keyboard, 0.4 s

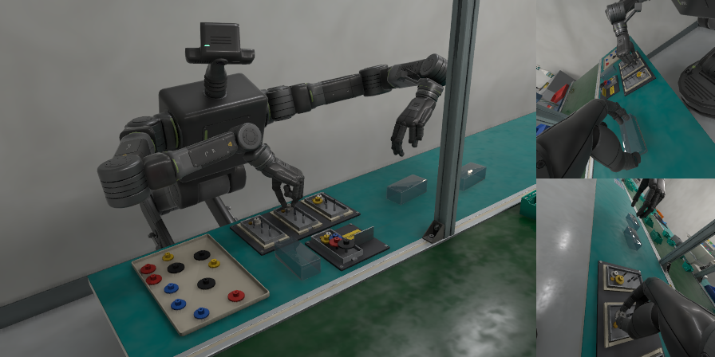R 15 625 1155, -1 100 1, 100 1 1, 1, tips 15 34 125, 16 56 125, 6 44 67, -10 41 60, -22 40 54. L 349 540 1286, 0 100 0, 74 0 67, 59, tips 15 -10 125, 24 -84 125, 6 -84 125, -10 -40 66, -21 -39 60. Base. Camera 661, -3 43 90, 100 7 0

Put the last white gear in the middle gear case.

R> f5 z2 thumb -1 -7 2 index -1 6 1
